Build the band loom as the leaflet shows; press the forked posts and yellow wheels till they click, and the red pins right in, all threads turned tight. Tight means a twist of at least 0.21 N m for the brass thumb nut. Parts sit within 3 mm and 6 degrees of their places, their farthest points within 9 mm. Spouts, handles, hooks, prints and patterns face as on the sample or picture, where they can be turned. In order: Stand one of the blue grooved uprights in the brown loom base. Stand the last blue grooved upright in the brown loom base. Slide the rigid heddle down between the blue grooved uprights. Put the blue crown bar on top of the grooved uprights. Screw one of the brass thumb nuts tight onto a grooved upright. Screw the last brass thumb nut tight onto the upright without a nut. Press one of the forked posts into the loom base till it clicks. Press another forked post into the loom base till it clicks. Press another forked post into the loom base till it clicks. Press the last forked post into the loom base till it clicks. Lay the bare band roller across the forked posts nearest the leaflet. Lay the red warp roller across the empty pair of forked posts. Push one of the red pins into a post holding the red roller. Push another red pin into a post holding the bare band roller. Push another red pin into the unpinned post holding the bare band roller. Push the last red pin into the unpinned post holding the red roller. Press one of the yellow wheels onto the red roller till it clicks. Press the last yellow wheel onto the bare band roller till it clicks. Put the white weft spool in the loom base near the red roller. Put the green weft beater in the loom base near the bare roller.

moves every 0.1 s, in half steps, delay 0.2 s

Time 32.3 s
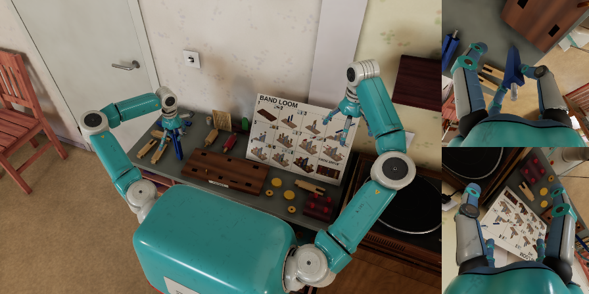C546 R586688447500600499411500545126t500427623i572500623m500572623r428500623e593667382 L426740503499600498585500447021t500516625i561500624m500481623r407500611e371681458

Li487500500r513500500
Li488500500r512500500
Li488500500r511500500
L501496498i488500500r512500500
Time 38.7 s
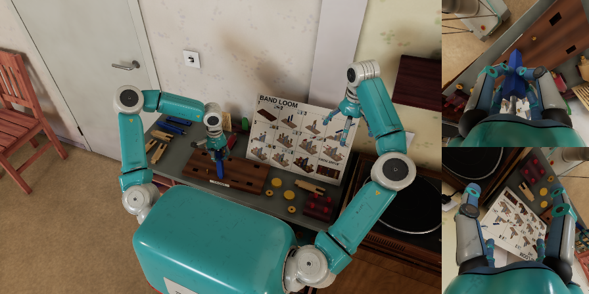C546 R586688446500600500411500545126t500427623i572500623m500572623r428500623e593667382 L474738469501600495406503533016t500511622i512500620m500481622r484500620e407658461

L493512497
L495512496
hold
L494512498
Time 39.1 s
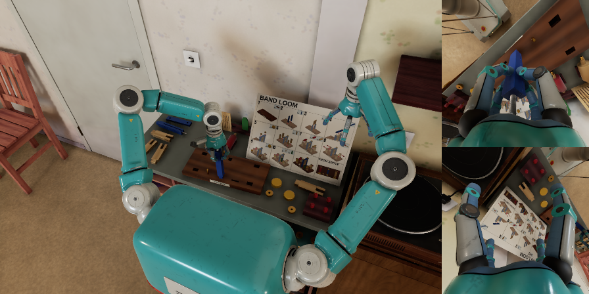C546 R586689447500600499411500545126t500427623i572500623m500572623r428500623e593667382 L473738469500600495406502533017t500511622i512500620m500481622r484500620e407658461

hold
L496508499
L496502499499500502500
L499496497
L501488498
L503484499502500501500
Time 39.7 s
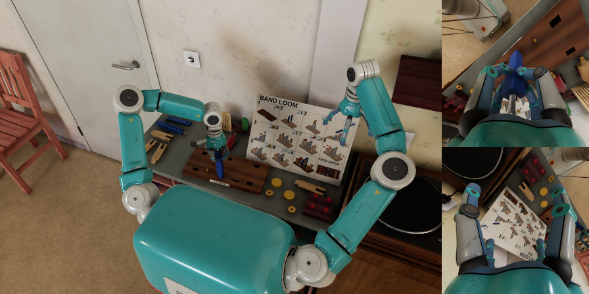C546 R586688447500600499411500545126t500427623i572500623m500572623r428500623e592667382 L473738469500600495406502533017t500511622i512500621m500481622r484500620e407658461

L503486499
L500490500
L500494500
hold
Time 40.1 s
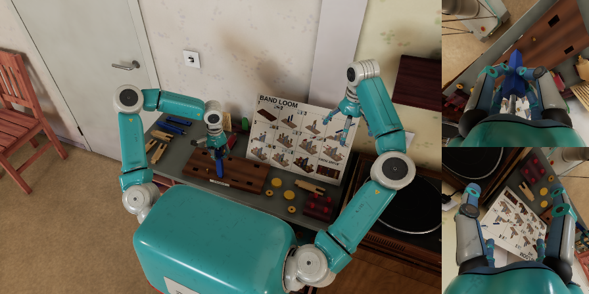C546 R586688447500600499411500545126t500427623i572500623m500572623r428500623e592667382 L474736469500600496406501533017t500511622i512500621m500481622r484500620e408657460

hold
L500500500
L499504502501502498500
L499506502
L498506499501500498500
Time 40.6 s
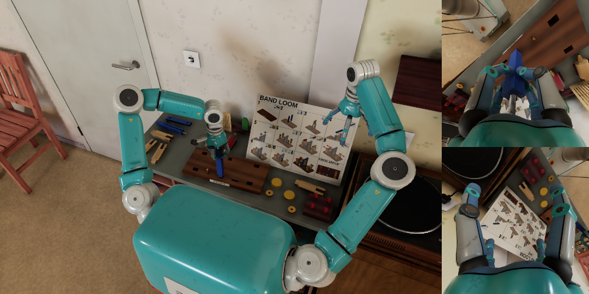C546 R586688447500600499411500545126t500427623i572500623m500572623r428500623e592667382 L474736469500600495406501533017t500511622i512500621m500481622r484500620e408657460

L498508499
L498508499
L499506497
L499502497
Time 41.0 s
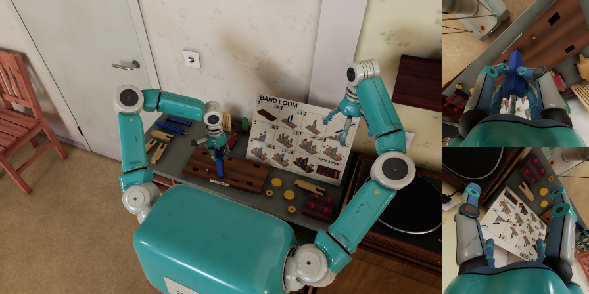C546 R586688447500600499411500545126t500427623i572500623m500572623r428500623e592667382 L474738470501600496406502534017t500511622i512500621m500481622r484500620e407658461

L499502497
hold
Lt500467470i458500455r539500464
hold
hold
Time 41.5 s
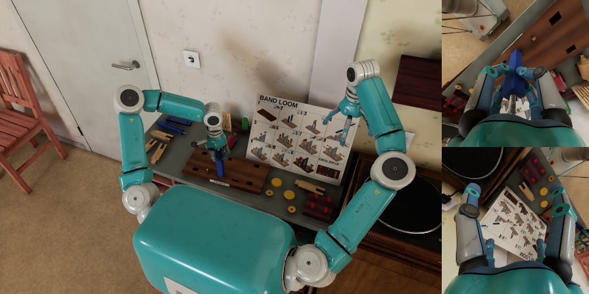C546 R586688447500600499411500545126t500427623i572500623m500572623r428500623e592667382 L474738470501600496406502534017t500511622i512500621m500481622r484500620e408658461

L498506499
L498512499
L498518499
L499522497
L499526497
L498528499
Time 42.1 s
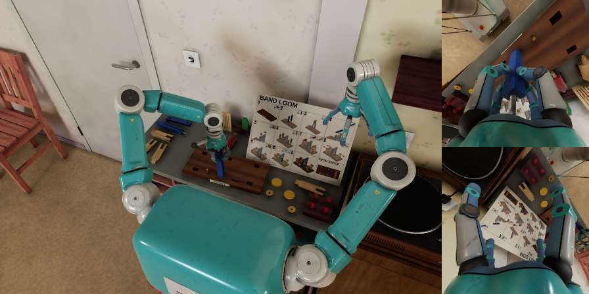C546 R586688447500600499411500545126t500427623i572500623m500572623r428500623e593667382 L474740470501600496406502534017t500511622i512500621m500481622r484500620e408658462

L496526499
L496526499
L497526501
L497524501
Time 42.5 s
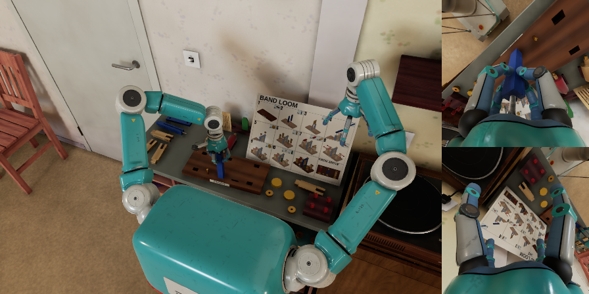C546 R586688446500600500411500545126t500427623i572500623m500572623r428500623e593667382 L474742470501600497406502534017t500511622i512500621m500481622r484500620e409659462

L497514501
L497506501
L497504501
L498504499
hold
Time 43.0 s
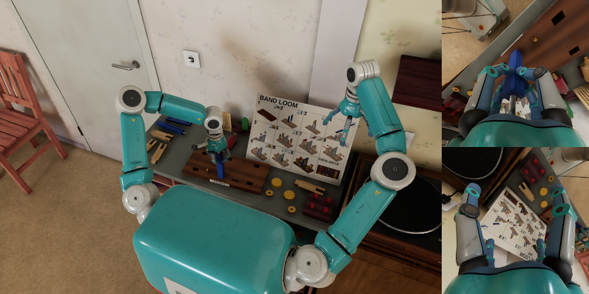C546 R586689447500600499411500545126t500427623i572500623m500572623r428500623e593667382 L474742470501600496406502534017t500511622i512500621m500481622r484500620e409659462

hold
L498500499t500473479i464500469m500539470r533500474
L498498499t500490495i485500493m500516493r513500494
Lt500501500i500500501m500500501r500500501
Lt500502500i501500500m500499500r499500500
Lt500503499i502500499m500498499r498500499
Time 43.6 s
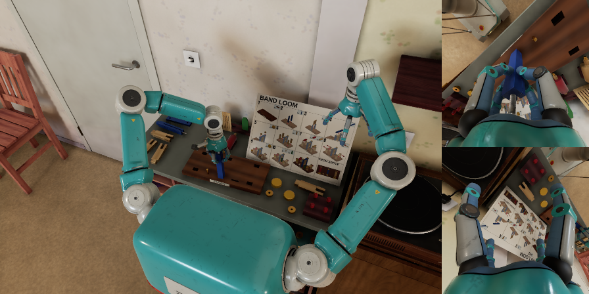C546 R586688447500600499411500545126t500427623i572500623m500572623r428500623e592667382 L474742470501600496406502534018t500512623i513500622m500480623r483500621e408659462

Lt500503499i503500499m500497499r497500499
Lt500515500i513500500m500489499r487500501
Li515500501m500488500r486500502
Lt500510501i511500501m500493501r491500502
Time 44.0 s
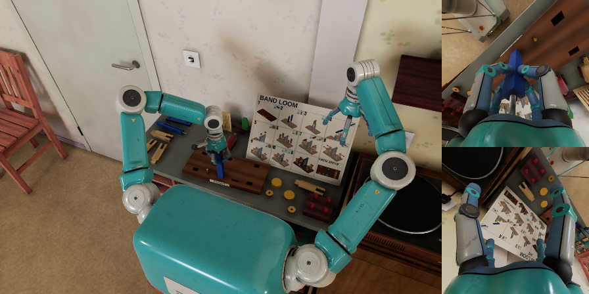C546 R586688447500600499411500545126t500427623i572500623m500572623r428500623e592667382 L474742470501600496406502534026t500516622i516500621m500477623r480500620e408659462

Lm500500501r498500502
L501492498r502500501
L499480497m500503500
L499468497i500500501
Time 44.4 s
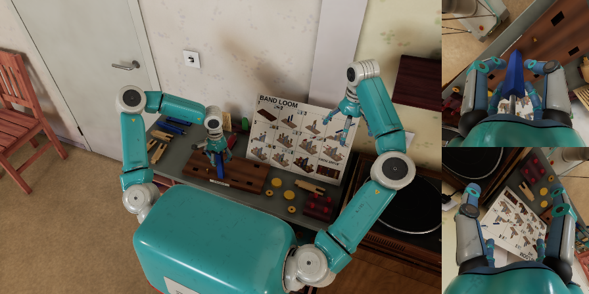C546 R586688447500600499411500545126t500427623i572500623m500572623r428500623e592667382 L474742470501600496406502534046t500528623i528500623m500469623r469500623e408659462

L498456499
L498446499
L501438498500502500500
L501434498500508500500
